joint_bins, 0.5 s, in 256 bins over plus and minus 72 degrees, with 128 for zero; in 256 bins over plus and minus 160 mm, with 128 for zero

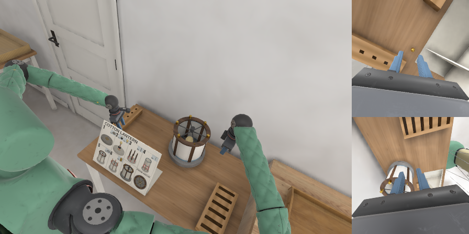R joints 77 75 -69 113 93 -95 128, 670 -471 1155, 1 8 -100, -100 1 0, 32. L joints 82 54 -105 118 -103 58 -9, 655 187 899, 6 -24 -97, -97 -26 0, 38. Torso joints 772. Base. Camera 2 -463 1981, 63 26 -73, 49 -86 11

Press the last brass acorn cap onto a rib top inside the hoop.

127 144 129 134 127 127 117 73 122 126 125 121 139 120 83 88 128 128 128 128
